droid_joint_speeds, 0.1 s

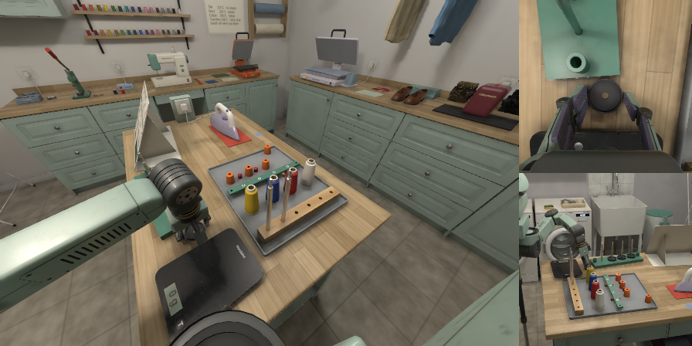R joints -76 101 72 142 85 89 99, 572 25 902, 27 6 -96, 22 -98 0, 61. Torso joints 617. Base. Head -24 40. Camera 234 -34 1356, 70 -31 -64, -40 -91 0

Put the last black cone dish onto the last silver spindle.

[0.00, 0.00, 0.00, 0.00, 0.00, 0.00, 0.00, 0.55, 0.000, 0.000, 0.000, 0.00, 0.00, 0.00]
